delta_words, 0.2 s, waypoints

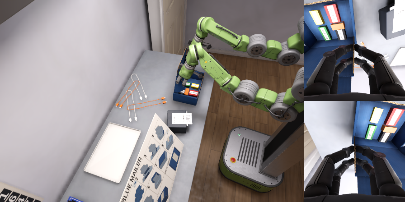R 174 848 995, -28 96 7, -19 1 -98, 0, tips 18 -5 145, 18 7 145, -18 7 146, -18 -5 146. L 98 849 782, -25 96 12, -48 -2 -88, 0, tips 19 4 146, 18 -8 146, -18 -8 145, -18 5 145. Base. Camera 1036, -7 79 61, 100 9 0

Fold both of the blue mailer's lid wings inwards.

R right 11 down 9 near 10 tipaway 1 cw 9 tipleft 7t500526483i500463473m500461471r500539471 L right 15 down 8 tipaway 4 ccw 9 tipleft 6 open 1t500472482i500539473m500537474r500465474 B500500500
